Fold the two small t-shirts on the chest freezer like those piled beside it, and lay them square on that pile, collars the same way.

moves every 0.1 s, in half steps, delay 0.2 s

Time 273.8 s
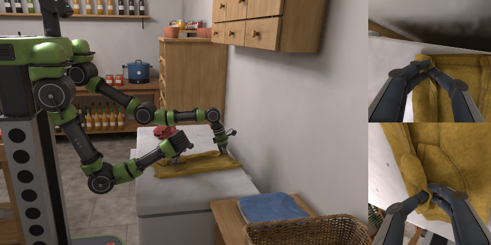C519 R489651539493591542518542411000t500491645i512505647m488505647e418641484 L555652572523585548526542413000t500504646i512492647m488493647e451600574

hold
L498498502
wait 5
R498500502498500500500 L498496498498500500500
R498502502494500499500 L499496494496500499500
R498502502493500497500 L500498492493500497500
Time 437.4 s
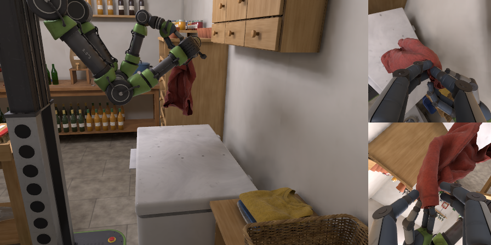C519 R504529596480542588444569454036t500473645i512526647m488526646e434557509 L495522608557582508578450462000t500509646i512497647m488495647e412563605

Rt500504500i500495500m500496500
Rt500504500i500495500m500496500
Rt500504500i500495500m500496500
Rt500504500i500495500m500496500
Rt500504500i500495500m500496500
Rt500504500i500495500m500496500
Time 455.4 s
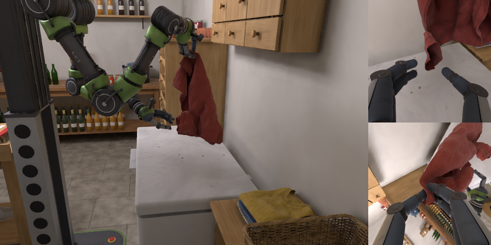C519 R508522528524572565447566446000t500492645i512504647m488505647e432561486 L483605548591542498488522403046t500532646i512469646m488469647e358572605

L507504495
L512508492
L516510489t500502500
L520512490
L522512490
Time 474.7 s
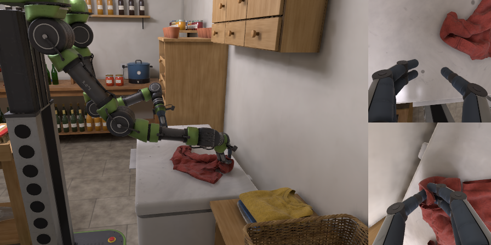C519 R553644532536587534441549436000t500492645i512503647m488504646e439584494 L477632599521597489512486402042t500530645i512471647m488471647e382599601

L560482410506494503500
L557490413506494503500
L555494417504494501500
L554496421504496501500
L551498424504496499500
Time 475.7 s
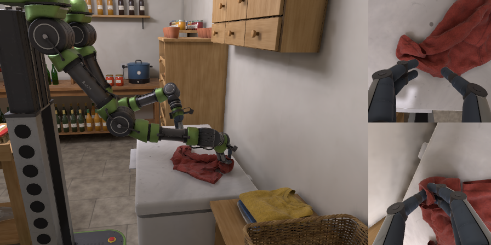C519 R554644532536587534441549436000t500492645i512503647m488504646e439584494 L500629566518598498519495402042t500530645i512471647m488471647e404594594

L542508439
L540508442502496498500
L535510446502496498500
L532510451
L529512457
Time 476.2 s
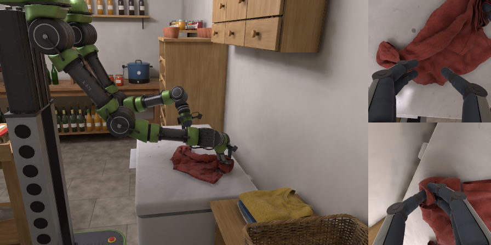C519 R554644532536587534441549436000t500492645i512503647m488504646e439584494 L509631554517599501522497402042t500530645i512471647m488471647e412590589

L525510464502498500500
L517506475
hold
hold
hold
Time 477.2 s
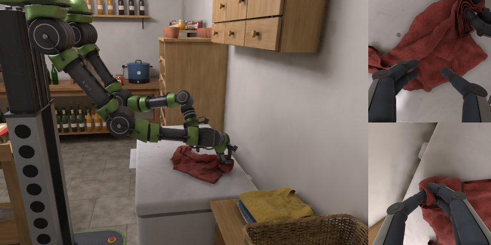C519 R553642532536587534441549436000t500492645i512503647m488504646e438584494 L515633544519598503524498403042t500530645i512471647m488471647e417587584

R494452501506496501500 L472486487504502478500
R494448499506496501500 L470484486505502476500
R492444500508496502500 L470482484505504474500
R492442500508496502500 L470482484505504472500
R492438500508496502500 L471482482506504471500
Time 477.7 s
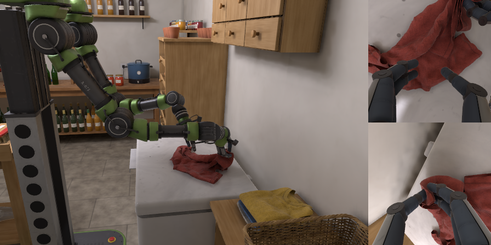C519 R553633532534586539442552437000t500492645i512503647m488504646e437585493 L510630541534594505522498402042t500530645i512471647m488471647e407592585

R492436500508496502500 L473482483506502471500
R492432500510496502500 L475482481506504469500
R492432500510496502500 L481482482506504469500
R492430500510496502500 L483482481506506469500
R492430500510496502500 L487480483504508468500
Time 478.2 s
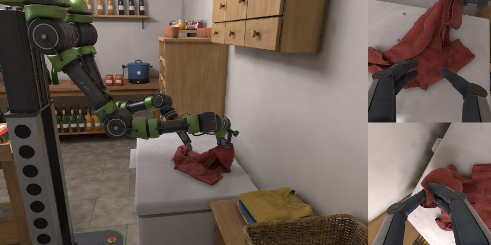C519 R551622532532584544443554438000t500492645i512503647m488504646e437585492 L506627538551586508519498402042t500530645i512471647m488471647e398595586

R492430500510496502500 L487482483504510468500
R490432500510496502500 L489482484504510468500
R492434500508496502500 L491484484504510470500
R492436500508496502500 L493484484504508470500
R494440501508496502500 L493484484503508472500
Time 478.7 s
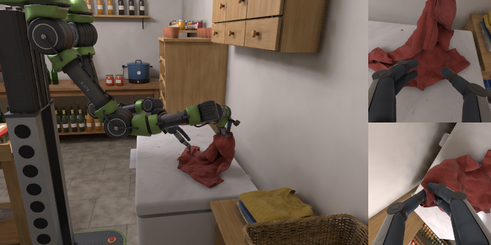C519 R550606532529581551444558441000t500492645i512504647m488504646e438585490 L504623533571570507512498401042t500530645i512471647m488471647e388598589

R494442501508496502500 L492486486503508474500
R494446501508496502500 L494486489505508476500
R491452502506496501500 L496488489504508478500
R491458502506496501500 L496490491503506482500
R494464501 L495492493501504484500
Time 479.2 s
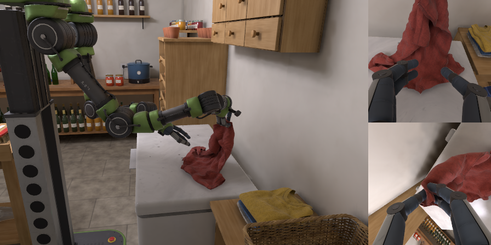C519 R549595532527578556445560442000t500492645i512504647m488504646e440583489 L504620530582556504506499400042t500530645i512471647m488471647e383599590

R496474501504498501500 L497492495
L498494498501502494500
hold
hold
hold
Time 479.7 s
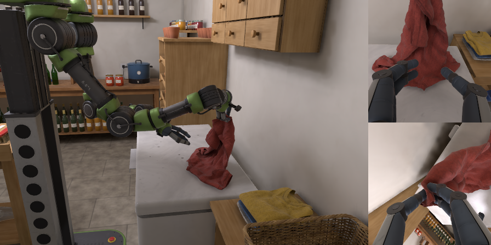C519 R548591532526577559445562443000t500492645i512504647m488504646e441582489 L504618529586550503504500400042t500530645i512471647m488471647e382599591

hold
hold
hold
R497498504
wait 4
L500500510498508500500t500497500i500504500m500504500
L503498519496514499500t500495500i500505500m500505500
L507496530496522497500t500495500i500505500m500505500
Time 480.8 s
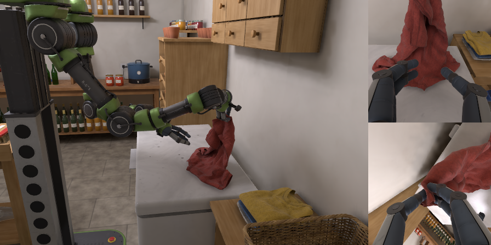C519 R548591533526577559445562443000t500492645i512504647m488504646e441582489 L504618529586550503504500400042t500530645i512471647m488471647e382599591

L510494534496526497500t500497499i500503499
L515494539494532497500t500488497i500509498m500509498
L516492542494536497500t500496499i500503499m500503499
L520492543494538497500t500491498i500507499m500507498
L523490541493540497500t500505502i500497501m500497501
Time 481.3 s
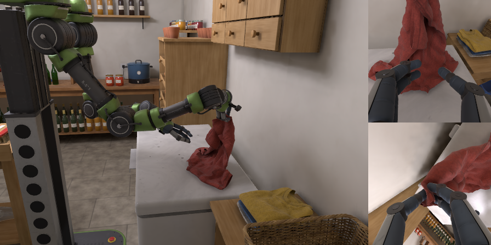C519 R548591533526577559445562443000t500492645i512504647m488504646e441582489 L506618535586550487487497401024t500520644i512479646m488479646e381599594

L525490539493542497500
L527490540493544497500
L529492538493544495500
L532492535491542494500
L533494531491540494500
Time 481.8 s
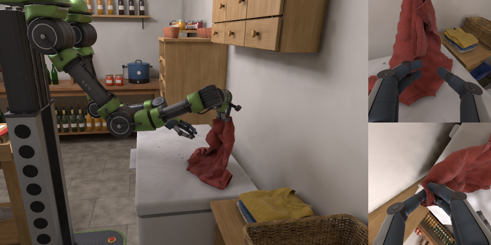C519 R548591533526577559445562443000t500492645i512504647m488504646e441583489 L511617543579547460458493409028t500523646i512478646m488478646e391598595

L533494529491538494500
L530494524493534495500
L528494522493532495500
L525496517495528495500
L522496512494524497500
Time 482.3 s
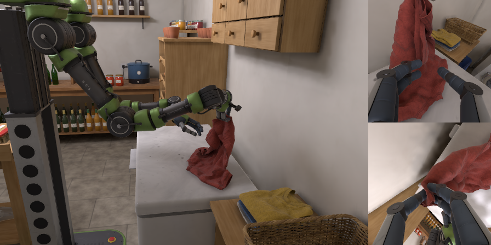C519 R548591533526577559445562443000t500492645i512504647m488504646e441583489 L518616548567540437435491425029t500524646i512478646m488477646e407593598

L515496509
L507496505498508500500
L500498502
hold
hold
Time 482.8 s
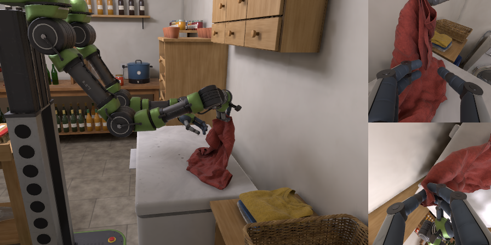C519 R549591533526577559445561443000t500492645i512504647m488504646e441583489 L522615550559537428426490434029t500524646i512478646m488477646e415589599

L498498500
L502500498
L507502497
L511504496
L515506495
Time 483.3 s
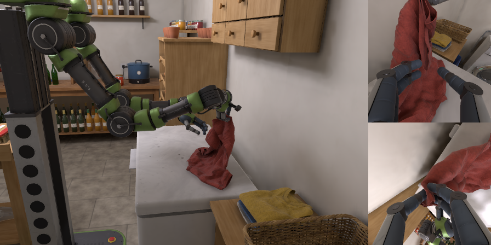C519 R548591533526577559445562443000t500492645i512504647m488504646e441583489 L522615550559537428426490434029t500524646i512478646m488477646e416589599

L518506493
L520508492
L520508490
L519510485
L519508483
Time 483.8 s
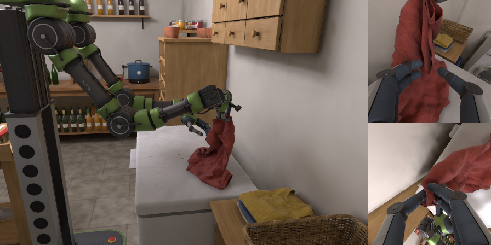C519 R548591533526577559445562443000t500492645i512504647m488504646e441583489 L526617548559537428425490434029t500524646i512478646m488477646e421586599

L518510481
L516508481
L514508480
L512506482
L509506483
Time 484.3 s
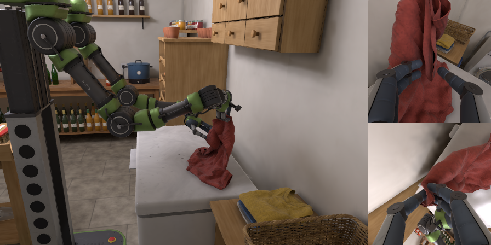C519 R548591533526577559445562443000t500492645i512504647m488504646e441583489 L530619545559537428426490434029t500524646i512478646m488477646e425583598

L505504487
hold
hold
hold
hold
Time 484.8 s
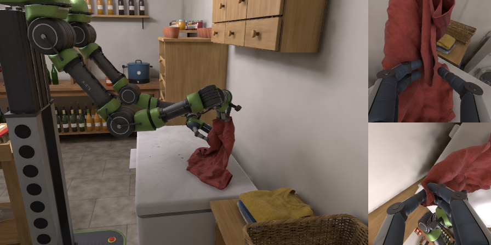C519 R548591533526577559445562443000t500492645i512504647m488504646e441583489 L532621542559537428426490434029t500524646i512478646m488477646e428580596

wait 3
Lt500495500i500504500m500505500
hold
Lt500495500i500504500m500505500
Lt500495500i500504500m500505500
Lt500495500i500504500m500505500
Lt500495500i500504500m500505500
Lt500495500i500504500m500505500
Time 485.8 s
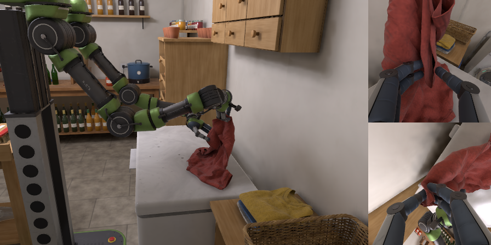C519 R548591533526577559445562443000t500492645i512504647m488504646e441583489 L532621542559537428426490434017t500517646i512482646m488483647e428580596

Lt500495500i500504500m500505500
Lt500495500i500504500m500505500
Lt500494500i500505500m500505500
Lt500494500i500505500m500505500
Lt500494500i500505500m500505500
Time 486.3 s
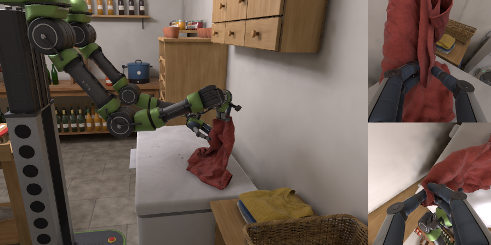C519 R548591533526577559445562443000t500492645i512504647m488504646e441583489 L532621542559537428426490434003t500510646i512488646m488491647e428580596

Lt500494500i500505500m500506500
Lt500494499i500506500m500507499
Lt500497498i500507499
Li500508499m500504498
Lt500490496i500506497m500508497
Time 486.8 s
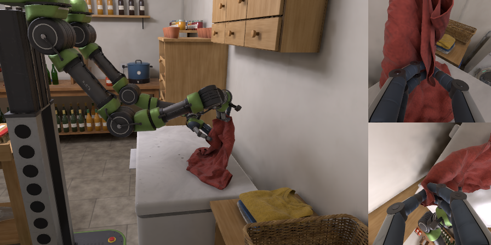C519 R548591533526577559445562443000t500492645i512504647m488504646e441583489 L532621542559537428426490434000t500507648i512492648m488493649e428580596

Lt500479490i500513493m500515493
Lt500470483i500520488m500523488
Lt500468479i500524486m500526485
hold
Lt500470480i500523487
Lm500525486
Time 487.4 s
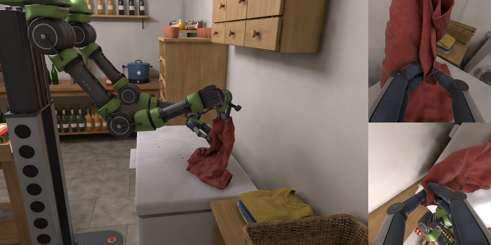C519 R548591533526577559445562443000t500492645i512504647m488504646e441583489 L532621542559537428426490434000t500504646i512494647m488495648e428580596

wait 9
R494496501 L493498505500496502500
R490494500498502500500 L488496510499492506500
R486492499 L483494513498490510500
R484490499 L481490517496488511500
R484488499498502500500 L480488521495486513500
R482488499 L477486522495484513500
R482488501498502500500 L477482526497482516500
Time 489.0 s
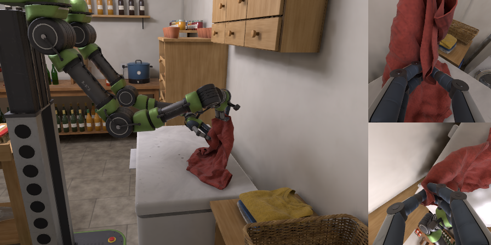C519 R547590533526577558445561443000t500492645i512504647m488504646e440583489 L531620543561539431429486431000t500504646i512494647m488495648e424584597

R480486500 L476480528497482518500
R478486500496500499500 L476474530495480517500
R476484497 L478472532494480519500
R476486497496502499500 L479468535494478519500
R476486497 L481468537494478519500
